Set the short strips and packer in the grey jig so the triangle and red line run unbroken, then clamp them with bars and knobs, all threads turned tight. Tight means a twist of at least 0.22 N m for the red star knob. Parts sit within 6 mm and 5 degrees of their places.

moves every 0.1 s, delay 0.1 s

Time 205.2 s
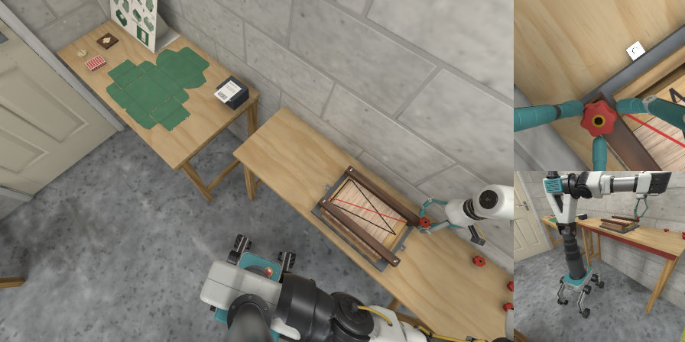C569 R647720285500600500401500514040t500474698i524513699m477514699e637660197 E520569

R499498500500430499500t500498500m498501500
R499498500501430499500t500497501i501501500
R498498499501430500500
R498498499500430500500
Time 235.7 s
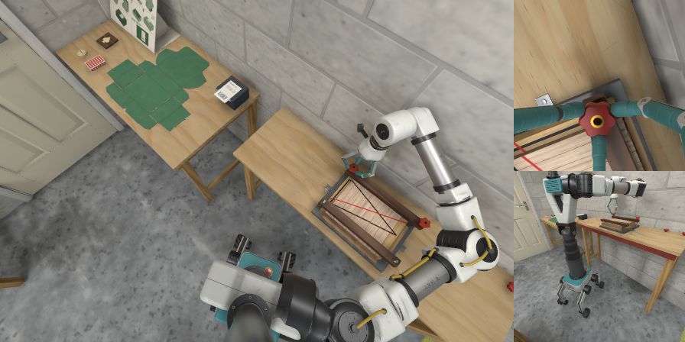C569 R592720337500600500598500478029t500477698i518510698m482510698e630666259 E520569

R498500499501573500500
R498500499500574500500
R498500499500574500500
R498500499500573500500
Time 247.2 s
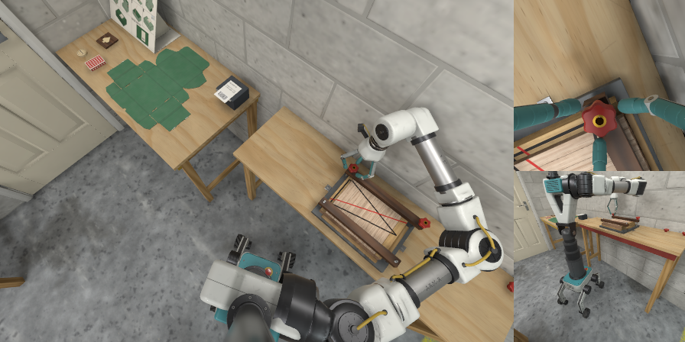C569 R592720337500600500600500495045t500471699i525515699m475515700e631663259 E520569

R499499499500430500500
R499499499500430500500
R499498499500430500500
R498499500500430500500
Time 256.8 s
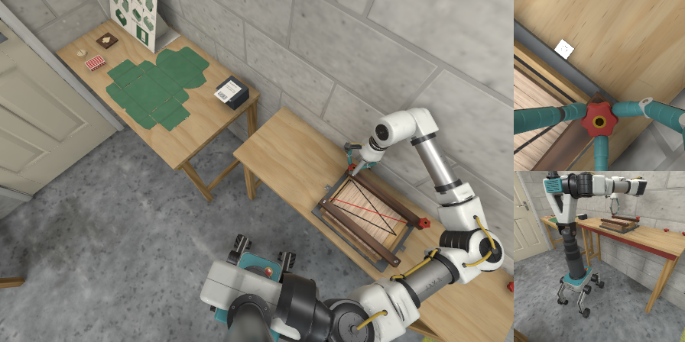C569 R592720337500600500565500576029t500480698i519512698m483513699e631663259 E520569

R499498500500571500500m550466468
R499498500500571500500
R499498500500571500500
R499498499500571500500
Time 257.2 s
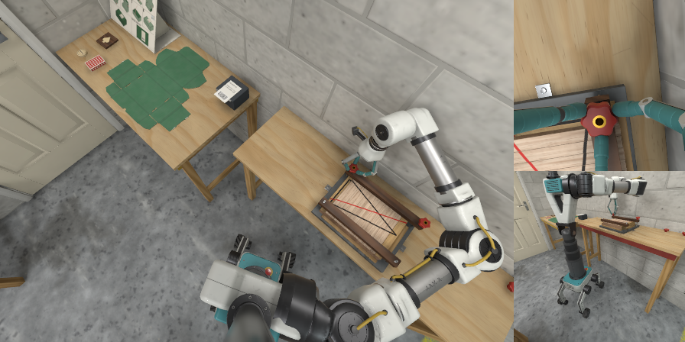C569 R592720337500600500600500501029t500479698i519511698m483512699e631663259 E520569

R499498499500571500500
R499498499500571500500
R499498500500571500500m549465469
R498498499500571500500
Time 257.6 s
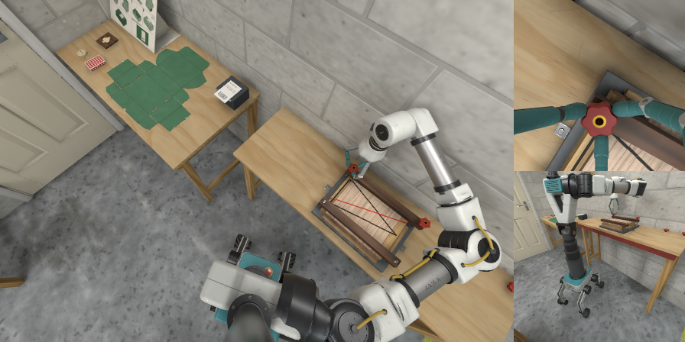C569 R592720337500600500558500418029t500479698i519511698m483512699e631665259 E520569

R498498499500571500500
R498498499500571500500t500534486i457474477m542469475e501500498
R498498499500571500500t500528490i463478482m535473481
R499498499500571500500
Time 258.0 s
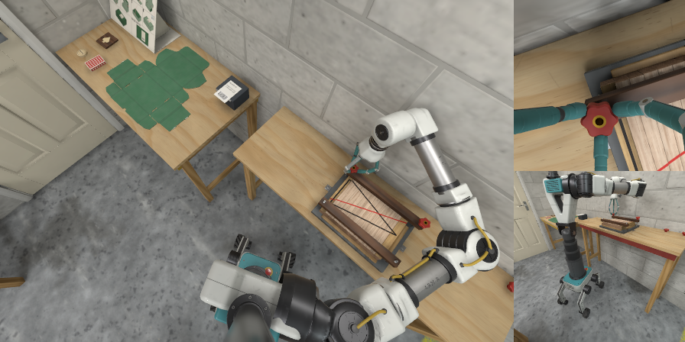C569 R592720337500600500475500403030t500479698i519511698m482512699e631665259 E520569

R499499500500571500500
R499499500500571500500
R498499500500571500500
R498499500500571500500
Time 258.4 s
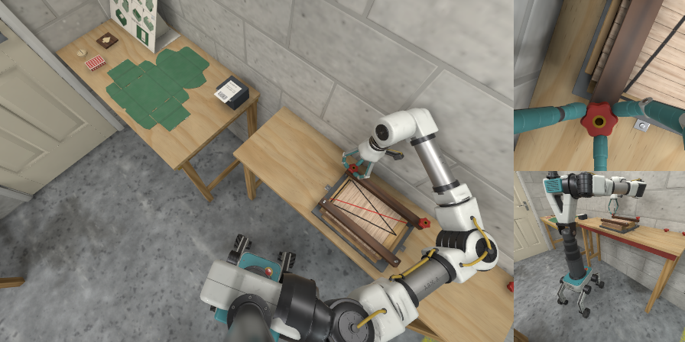C569 R592720337500600500416500446030t500479698i519511698m482512699e631666259 E520569

R499499500500571499500
R499499500500571499500
R499499499500567500500e500501499
R499498499500547500500t500533487i458475478m540469477
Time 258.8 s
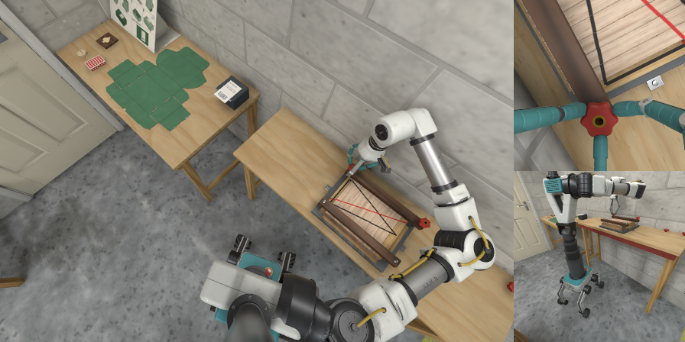C569 R592721337500600500408500538030t500479698i519511698m482512699e630668259 E520569

R499498499500524500500t500535486i456474476m542468475
Rt500529489i463478482m535472480
hold
hold
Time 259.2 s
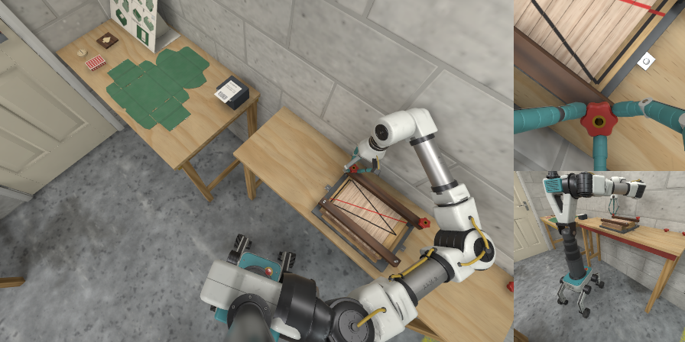C569 R592721337500600500418500557030t500479698i519511698m482511699e630667259 E520569

Rt500522493i472483488m528479487
R499498499500499500500t500508498i490494497m510492497
R499499499500498500500t500499500i501500500m499500500
R499499499500496500500t500499500i501501500m499500500
R499499500500490500500t500499500i501501500m499501500
R499499500500481500500t500498500i501500500m499501500
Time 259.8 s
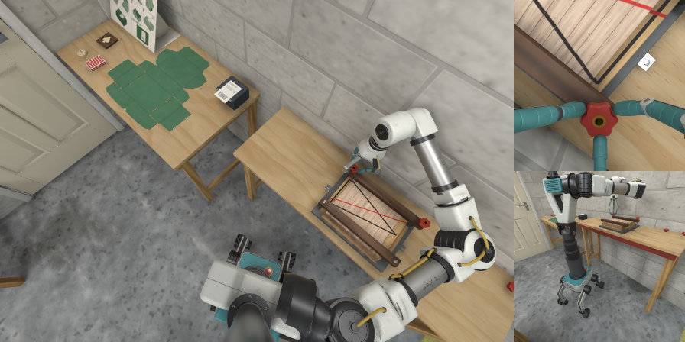C569 R592721337500600500416500555035t500477698i521513699m480513700e630667259 E520569

R498499500500463499500t500497500i502501500m498501500
R498499499500446499500i502500500
R498498499500435500500i502501500m497501500
R499498499500431500500t500499501i502500500m497501500
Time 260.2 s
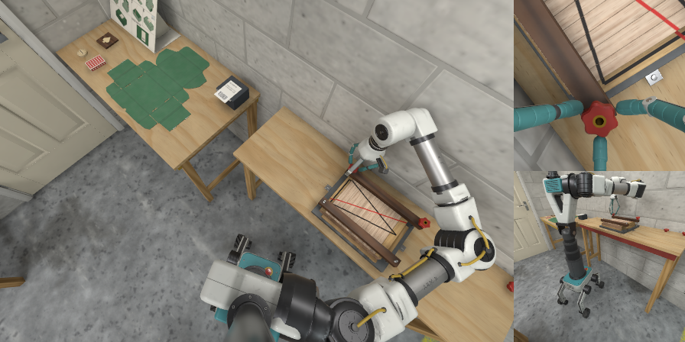C569 R592721337500600500402500519040t500474698i523514699m478514700e630667259 E520569

R499498499500430500500t500498501
R499499500500430500500
R498499500500430500500i501501500
R499499500500430500500t500499500
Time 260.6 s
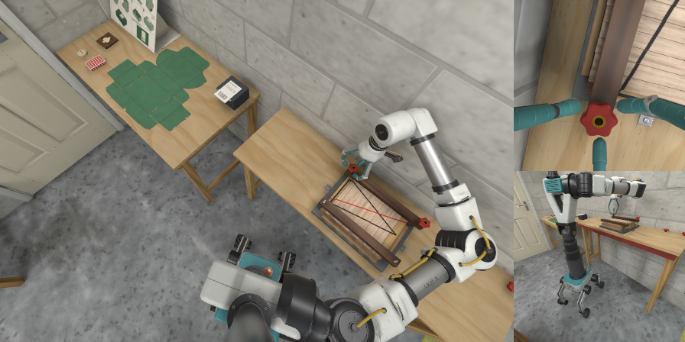C569 R592721337500600500421500439044t500472699i524514699m475515700e631666259 E520569

R499498499501429500500
R499498499501429500500
R498498499500430500500e502496497
R498499499500430499500
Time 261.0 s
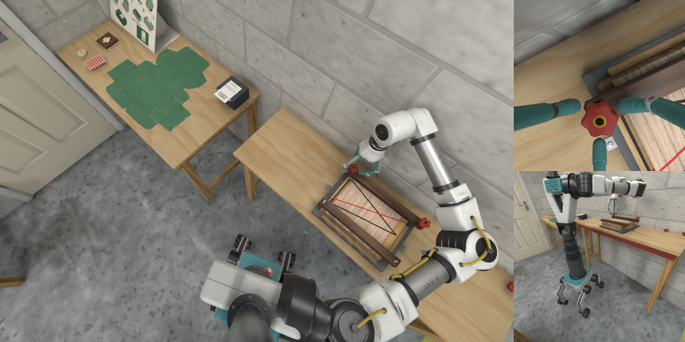C569 R592721337500600500494500400045t500471699i525515699m475515700e631666259 E520569

R499499499500430500500
R499499499500430500500
R499498499500430500500
R499498500500430500500
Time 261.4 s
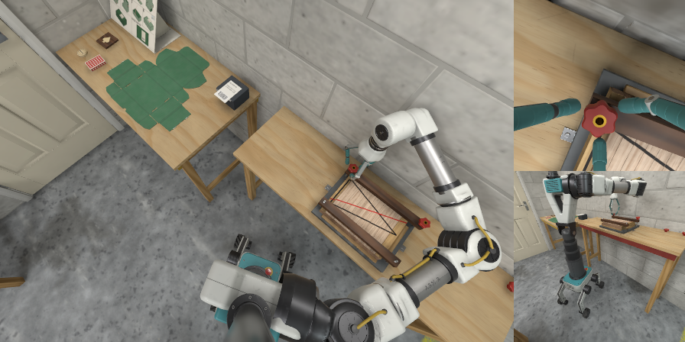C569 R592721337500600500578500438045t500471699i525515699m475515700e631664259 E520569

R498498500500430500500
R499499500500430500500
R499499499500430500500
R499499499500430500500
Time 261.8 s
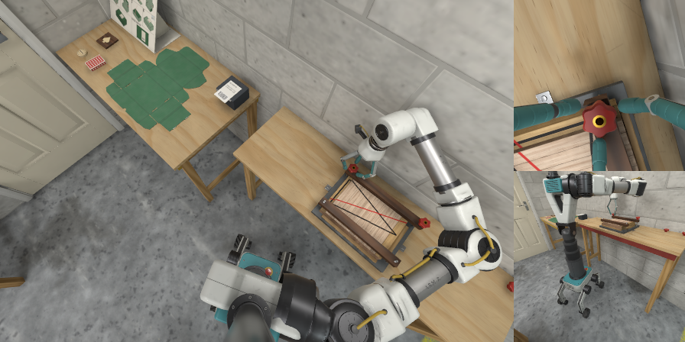C569 R592721337500600500598500518045t500471699i525515699m475515700e631664259 E520569

R499498499500430500500e501496499
R498498500500429500500
R498499500500429500500
R498499499500433500500
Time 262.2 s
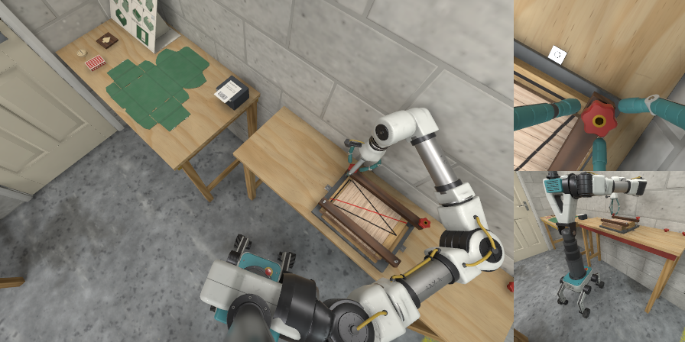C569 R592720337500600500560500580045t500471699i525515699m475515700e631663259 E520569

R499499499500454500500
R499498499500476500500
hold
hold
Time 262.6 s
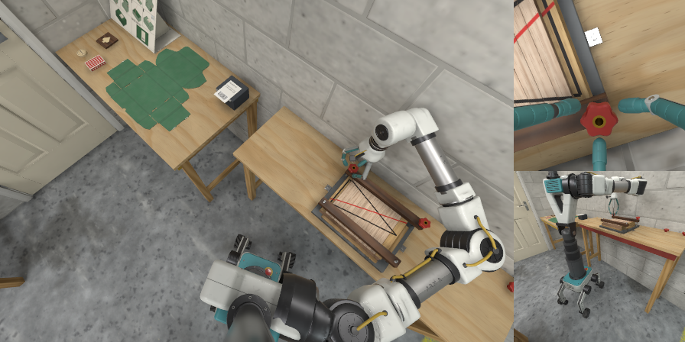C569 R592720337500600500503500600045t500471699i525515699m475515700e631663258 E520569

hold
Rt500502500i498499500m503498500
Rt500505500i497498500m504497500
R499499499500501500500i497498500m504497500
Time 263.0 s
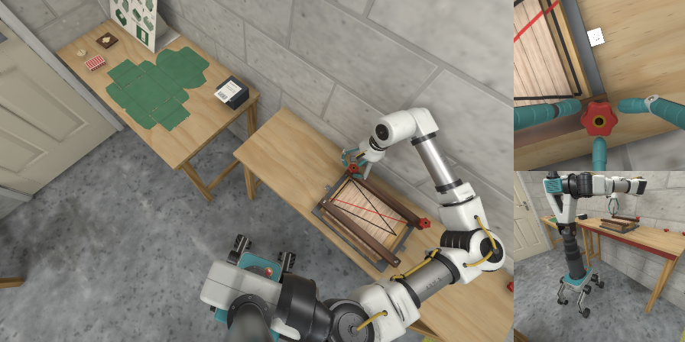C569 R592720337500600500501500600042t500472699i524514699m477514700e631663258 E520569

Rt500504500i497498500m505497500
R499499499500502500500t500504500i497498500m501500499
R498499499500503500500t500505500i497498500
R498499499500507500500t500499500i496498500
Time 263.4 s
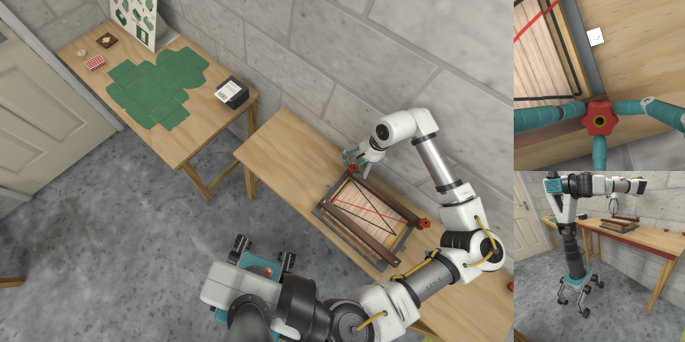C569 R592720337500600500503500600035t500477700i521512699m478513699e631663258 E520569

R498499500500514499500t500515495i482489494m521487493
R499499500500532499500t500529489i466480485m537478484
R499499500500550500500t500528490i467482485m534479485
R498499500501563500500t500531488i462480481m538477482
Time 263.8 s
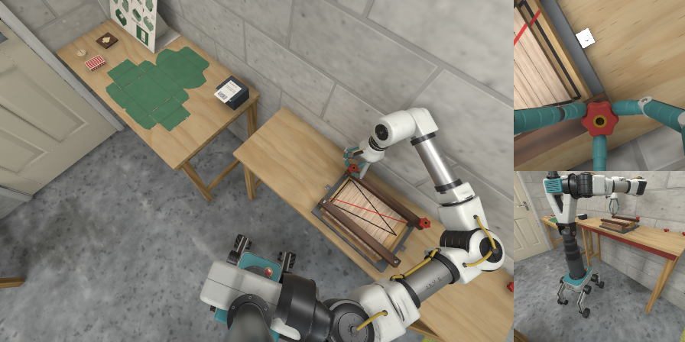C569 R592720337500600500527500596030t500479699i520510699m481511699e631663259 E520569

R498499500501568500500t500535485i457477477m542475478
R498499500500569500500t500539483i452474473m547473474e501499498
R499498500500569500500t500542481i448471469m552470469
R499498500500569500500
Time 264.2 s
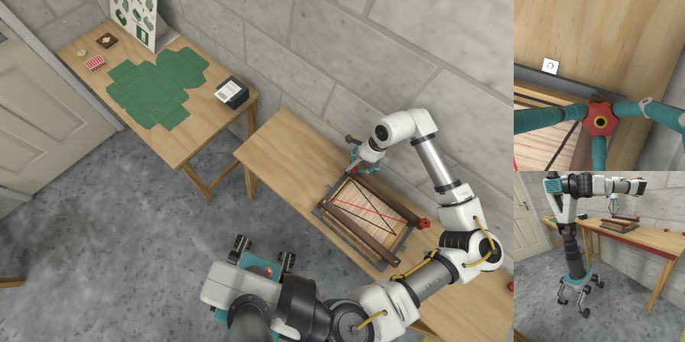C569 R592721337500600500593500537029t500480698i519511699m481511698e631663259 E520569

R499498500500569500500i449470469
R499498500500568500500
R500498500500568500500t500538483i452472472m549473473
R500498500500569500500t500531488i460477480m540478481
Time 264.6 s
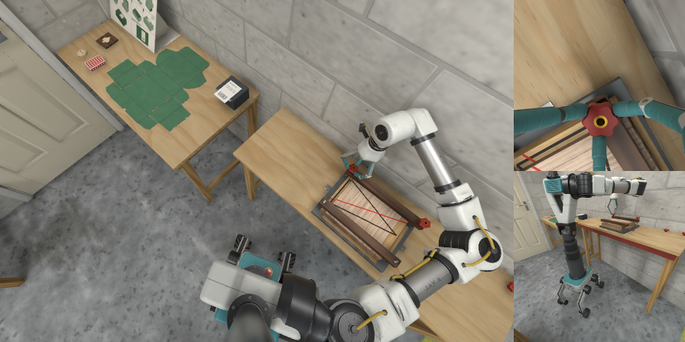C569 R592721337500600500590500456029t500480698i519511699m481511698e631664259 E520569

R500498499500569500500t500529489i462478481m538479482
R500498499500569500500t500533487i457475477m543476478
R499498499500569499500t500537484i452473473m548473474
R499498499500569499500t500541481i448470468m552471469
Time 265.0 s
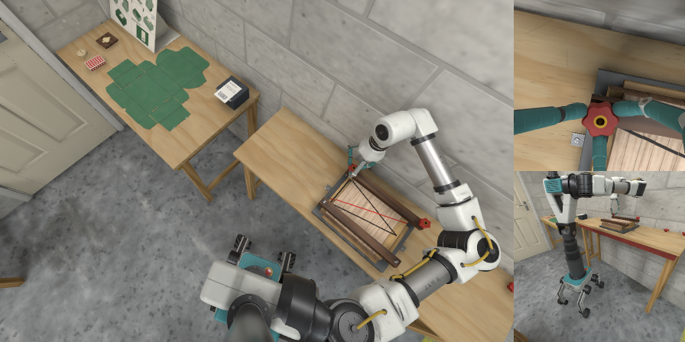C569 R592721337500600500538500407030t500480698i519511699m481511699e631665259 E520569

R499498499500569500500
R499498498501568500500e501500497
R499498498500568500500m552471470
R499498498500568500500
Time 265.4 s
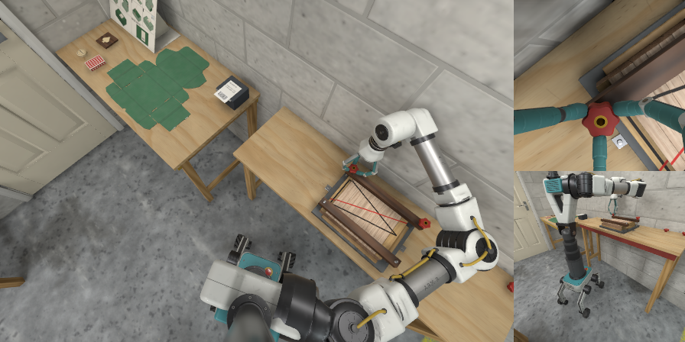C569 R592721337500600500448500415029t500480698i519511699m482511698e631666259 E520569

R499498498500569500500
R498498498500569500500
R498498498500569499500
R498498498500568499500
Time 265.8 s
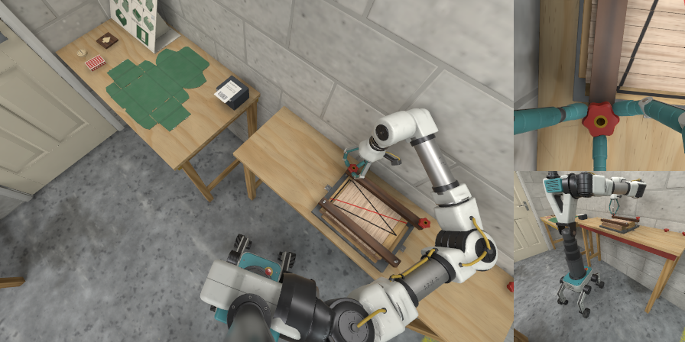C569 R592721337500600500402500482029t500480698i520511699m482512698e630667259 E520569

R497498498500565500500
R497498498500546500500i446473468m549469470
Rt500541482i444475468m547467471
Ri441478468m543465472
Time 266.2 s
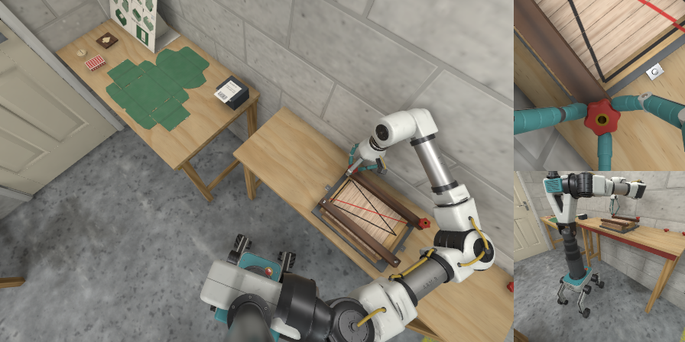C569 R592721337500600500408500540030t500480698i524507699m487515698e630668259 E520569

Ri440479468m542463472
hold
R496498497500502500500i440480467m542463471
R496498497500513500500
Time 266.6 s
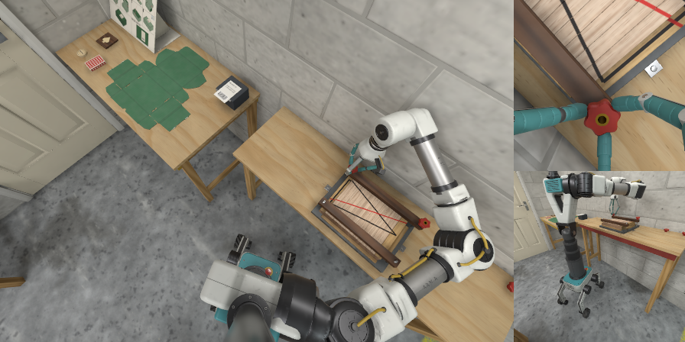C569 R592721337500600500409500541030t500480698i523508699m486514698e630668259 E520569

R496498497500524500500t501540482i440480467m542462471
R496498497500522500500
Rt501540482i439481467m541461471
hold
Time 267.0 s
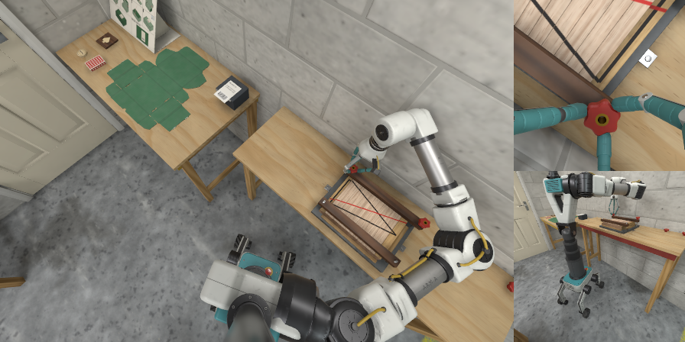C569 R592721337500600501420500560030t500480698i523508699m486514698e630668259 E520569

Rt501540482i438482466m541460471
hold
Rt501531488i453480477m535474481
Rt500511497i482495495m512489495
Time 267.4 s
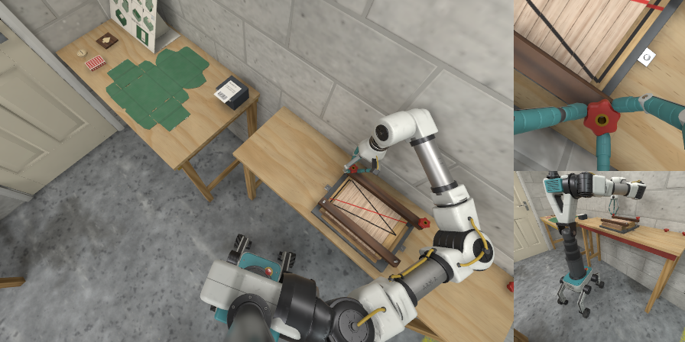C569 R592721337500600501421500561030t500480698i523508699m486514698e630668259 E520569

Rt500499500i501500500m500500501
Rt500499500i501501500m499500500
R496498498t500499500i501501500m499500500
Rt500499499i502501500m499500499
hold
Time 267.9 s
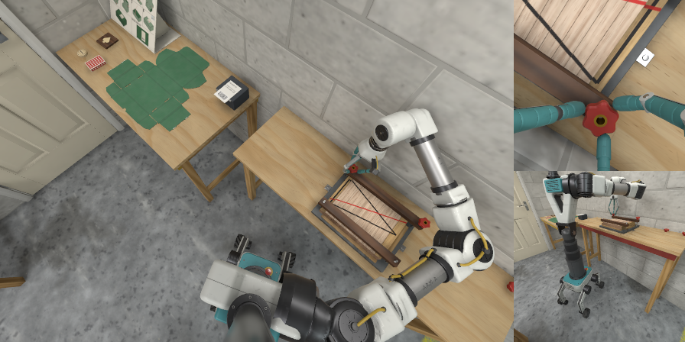C569 R592721337500600500421500561037t500476698i525509699m482516699e630668259 E520569

Ri501501500m500500499
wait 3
R498497499t500501500m501500500
R498496499m502500500
R498493499
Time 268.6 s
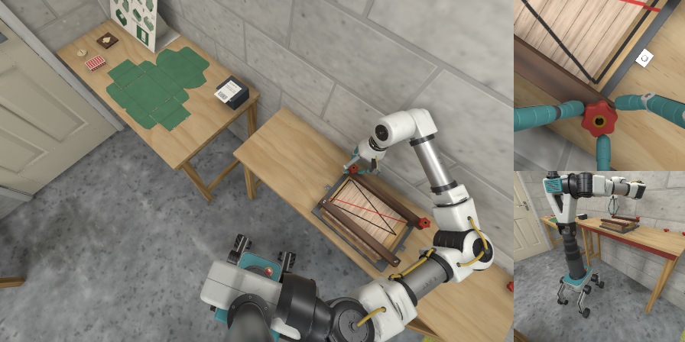C569 R592721337500600500421500561039t500475698i526510699m481516699e630668259 E520569

R499489499
R502482497500498500500e503489497
R507478492500494500500m502499499e506482491
R519482480500486500500t500499501i499501500m496500500e512481476
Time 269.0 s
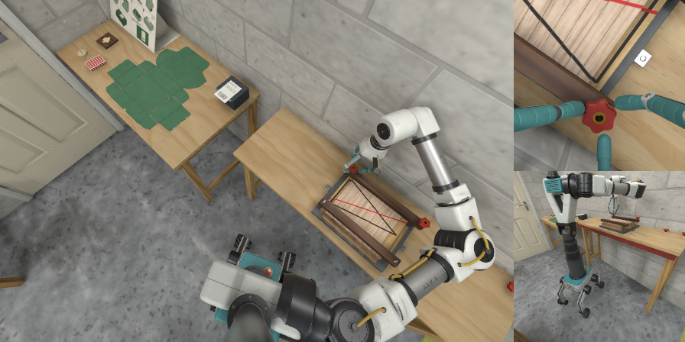C569 R592716336500600500420500560038t500476698i526510699m483516699e631665258 E520569

R531489469500478500500t500498501i499503500m494499500e516487462
R540495461500472500500t500497501m494499501e518494451
R544498457500470500500i499502500m497499501e517497445
R545499457500469500500t500498501m498499501
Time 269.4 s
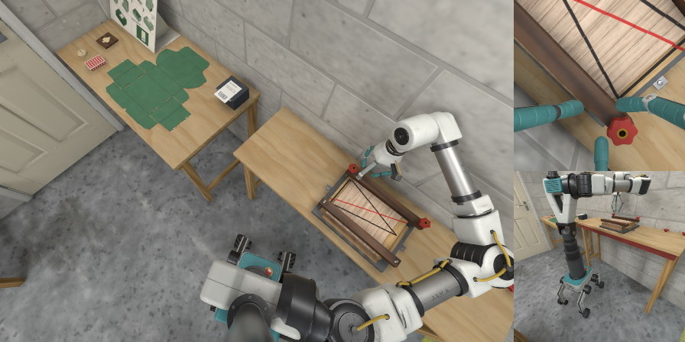C569 R604713326500600500407500537042t500473699i525513699m477515699e637661243 E520569

R544499456500468499500i500501500
R543499456499468499500
R543499457499468499500
R544498457499468500500
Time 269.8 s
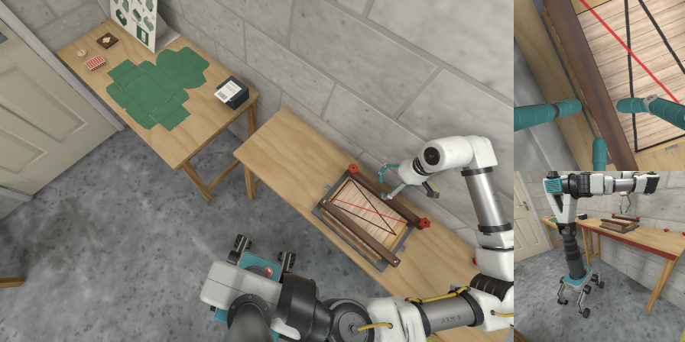C569 R618713313500600501400500504044t500472700i524514699m475514700e639660228 E520569

R544498457500468500500
R544498457500468500500
R543499457500469499500
R540504460500471499500
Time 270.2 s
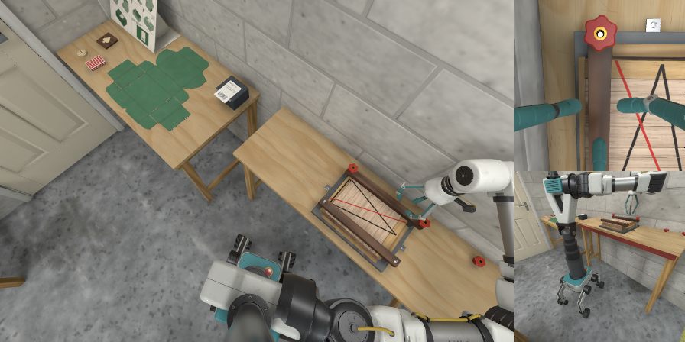C569 R633713298500600500406500466044t500472700i525514699m475514700e640659211 E520569

R535510466500475499500
R523517477500483500500
R512519488500490500500
R503515495
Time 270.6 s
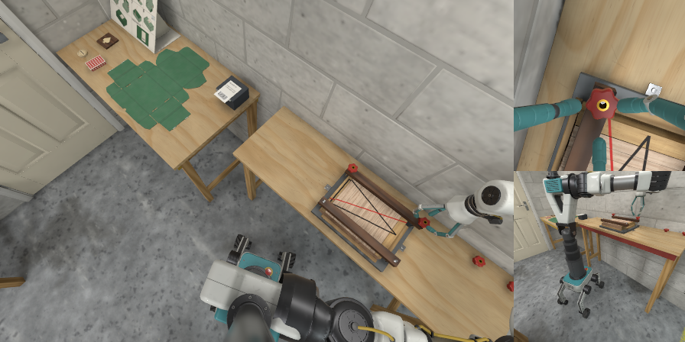C569 R646716286500600500421500439044t500472700i525514699m475514700e637657198 E520569

hold
hold
hold
hold
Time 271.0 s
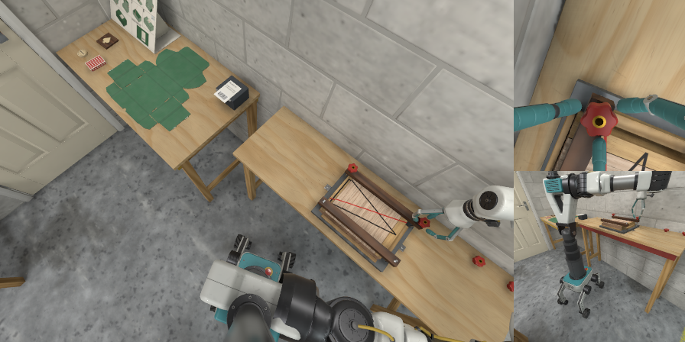C569 R647721285500600500423500436044t500472700i525514699m475514700e637657196 E520569

Rt500505500i496498500m505497500
R498499500
Rt500505500i496498500m505497500
Rt500501500i496498501m501500500
hold
Rt500510497i490494497m512493496
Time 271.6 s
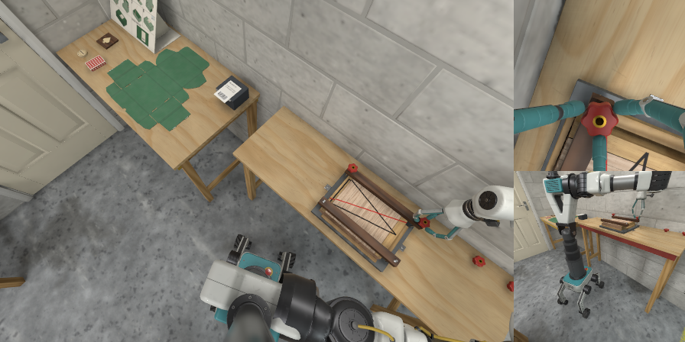C569 R647721285500600500423500436035t500475700i520511700m479512700e637657196 E520569

Rt500526491i471484487m531481487
Rt500534487i462478480m540476480
R498498500500501499500t500532488
R498498499500503499500
R498498499500508500500m539477481
R498498499500517500500
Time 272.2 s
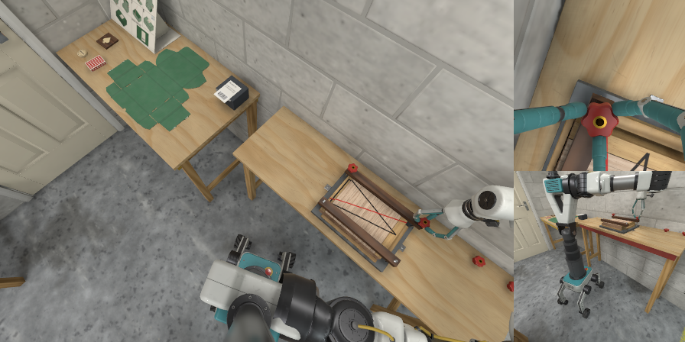C569 R647721285500600500422500438030t500478699i519510699m481511699e637657196 E520569

R498498500500536500500
R498498500500550500500i461482482m537475481
R499498499500542500500t500534486i453483477m539470477
Rt500538484i446485473m539463474
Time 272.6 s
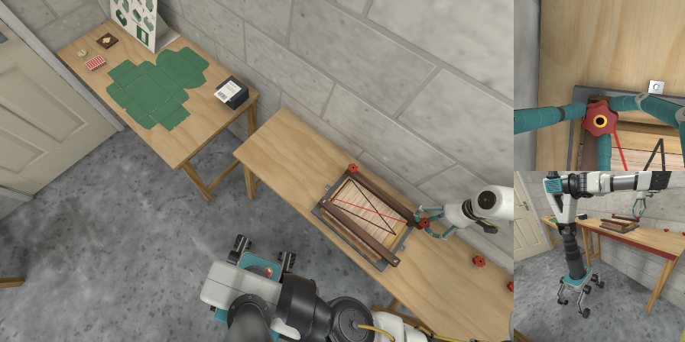C569 R647721285500600500405500469030t500479698i522504699m487516699e637658196 E520569

Rt500541481i440487468m540456469
Rt500540482i439489469m538453469
Ri439491469m538452469
Rt500531488i451487477m535463476
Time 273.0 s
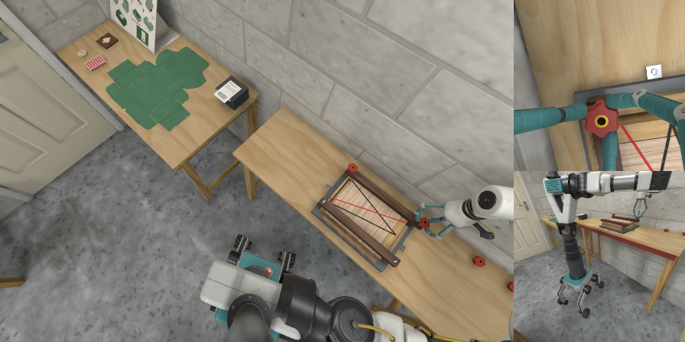C569 R647721285500600500401500488029t500481697i523501698m490519698e637658196 E520569

Rt500511497i483496495m512487495
Rt500499500i501500500m500501500
R498497498t500499500i501501500m499501500
Rt500499500i501501500m498501500
Rt500499500i501502500m499500500
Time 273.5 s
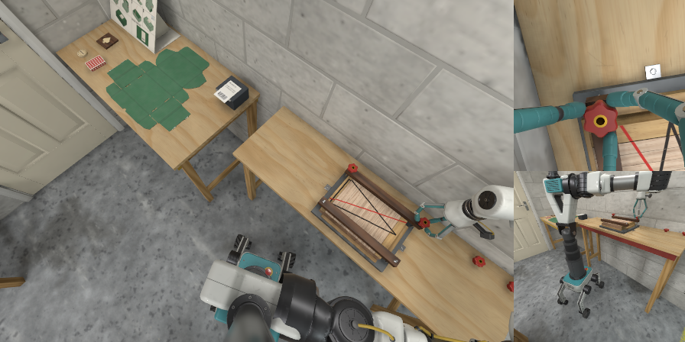C569 R647721285500600500401500488035t500477698i525501698m488520698e637658196 E520569

Rt500498500i502502500m498501500
Rt500498499
hold
Rt500499500i500504500m495499500
Rt500499502i499507501m492496501
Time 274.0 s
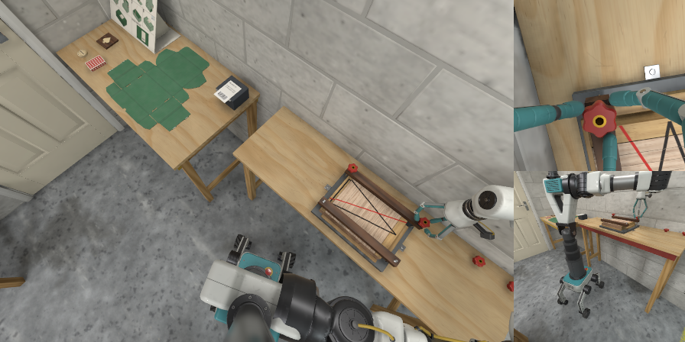C569 R647721285500600500401500488039t500475697i527503698m486521698e637658197 E520569

Rt500498502i498508501m492495501
Ri499506501m495496501
R499497499i499504500m497497500
R499496499t500499500
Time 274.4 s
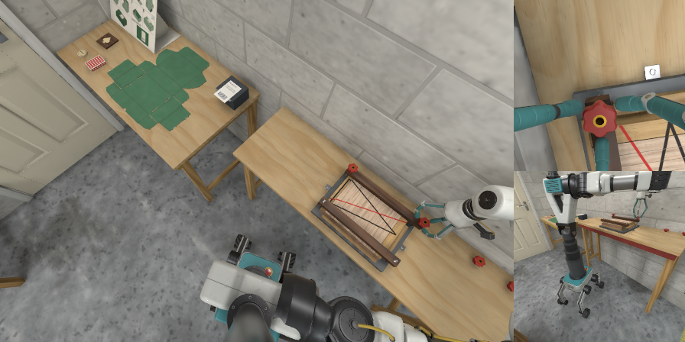C569 R647721285500600500401500488042t500473699i525512700m477516700e637658197 E520569

R499493499
R499489499
R503482497500501500500
R510478493501502499500
